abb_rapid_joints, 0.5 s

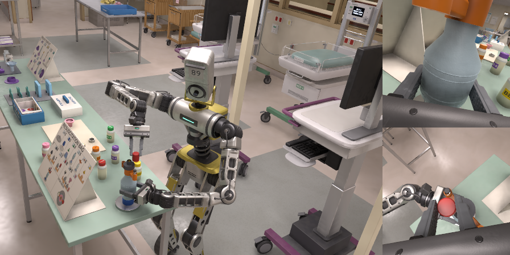R joints 111 27 -90 101 -89 63 34, 486 24 287, 42 44 -79, 71 -70 0, 29. L joints 30 24 -37 86 -68 46 -74, 504 -6 94, 24 -97 -9, -97 -24 0, 70. Torso joints 416. Base. Camera 1434 1037 1159, -70 -54 -46, -65 76 10
T_ROB_R: MoveAbsJ [111.1,26.7,-90.3,100.9,-89.2,63.0,33.6], vmax, fine, tool0;
T_ROB_R: g_MoveTo 28.7;
T_ROB_L: MoveAbsJ [30.1,24.4,-36.7,86.2,-68.1,46.4,-74.3], vmax, fine, tool0;
T_ROB_L: g_MoveTo 70.3;
Set_torso [416.3];
Set_base [0.0,0.0,0.0];

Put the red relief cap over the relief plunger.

T_ROB_R: MoveAbsJ [107.5,19.6,-92.0,91.9,-92.0,60.2,31.6], vmax, fine, tool0;
T_ROB_R: g_MoveTo 18.7;
T_ROB_L: g_MoveTo 60.4;
